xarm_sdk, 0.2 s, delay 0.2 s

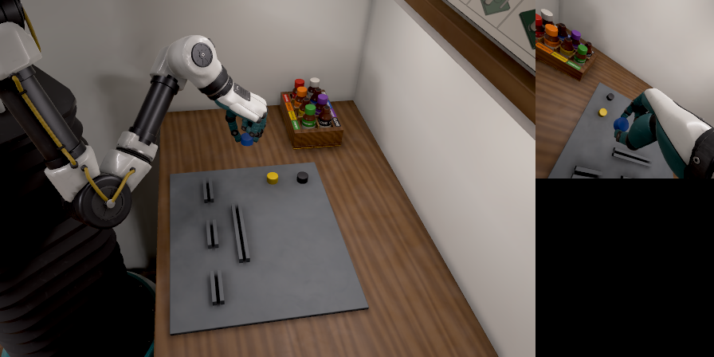R 377 -374 158, 1 1 -100, 68 -73 0, 13, tips 15 26 124, 15 62 126, 6 45 63, -10 43 56, -22 42 51. Base. Camera -190 -902 735, 57 47 -67, 66 -75 3
arm.set_servo_cartesian([376.6, -374.0, 157.9, -180.0, -0.7, 42.9])
arm.set_gripper_position(117)
arm.move_thumb(15.2, 25.5, 124.2)
arm.move_index(15.2, 62.3, 125.6)
arm.move_middle(6.3, 45.3, 63.1)
arm.move_ring(-10.5, 42.6, 55.9)
arm.move_little(-21.9, 41.6, 50.8)
base.move(0.0, 0.0, 0.0)

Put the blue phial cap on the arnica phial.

arm.set_servo_cartesian([377.6, -374.2, 157.5, -180.0, -0.6, 42.9])
arm.set_gripper_position(0)
arm.move_thumb(16.0, 40.2, 120.8)
arm.move_index(17.2, 47.4, 120.7)
arm.move_middle(6.3, 45.3, 63.0)
arm.move_ring(-10.7, 42.8, 55.5)
arm.move_little(-21.4, 41.5, 50.8)
base.move(-1.0, -2.1, 7.5)
